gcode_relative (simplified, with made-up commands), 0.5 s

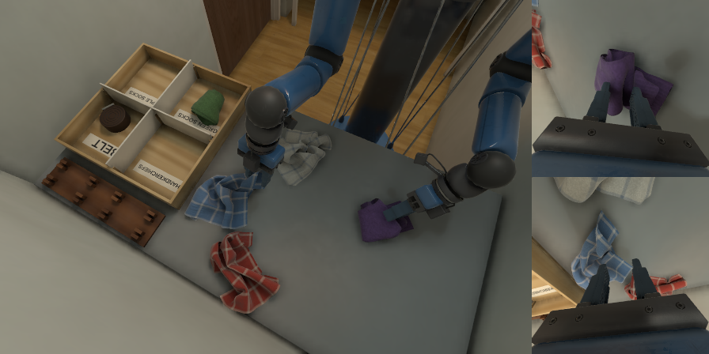R 442 -274 116, 24 -5 -97, 23 97 1, 39. L 393 81 48, 38 -45 -81, -52 62 -59, 34. Base. Camera 660 -139 731, -33 -17 -93, -36 93 -4

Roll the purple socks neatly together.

T2 G91 G1 X-0.4 Y1.1 Z23.1 A9.6 B7.4 C-3.6 S48.0
